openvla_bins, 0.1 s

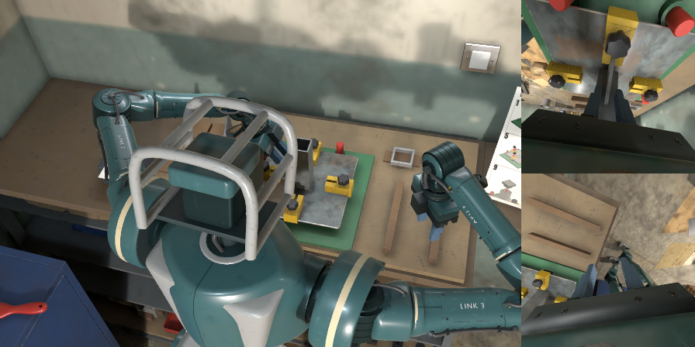R 361 112 1260, 9 65 76, 29 71 -64, 44. L 67 -34 1539, 58 63 51, 33 -76 56, 24. Base. Camera 1280, -9 -65 -76

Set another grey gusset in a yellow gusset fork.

128 128 128 128 128 128 102 122 123 126 144 142 144 55 128 128 128
